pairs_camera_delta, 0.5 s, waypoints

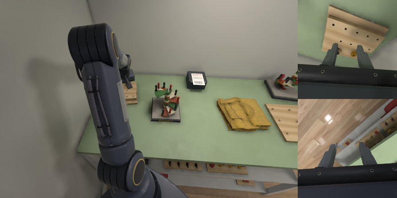R 534 315 372, 0 65 76, -75 -50 43, 50. L -143 -73 838, -10 42 90, -94 27 -23, 40. Base. Head 45 49. Camera 728, 0 -65 -76

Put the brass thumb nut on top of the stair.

L: position x=-45 y=-20 z=+70 rotation rx=-7.1 ry=-13.3 rz=-22.2
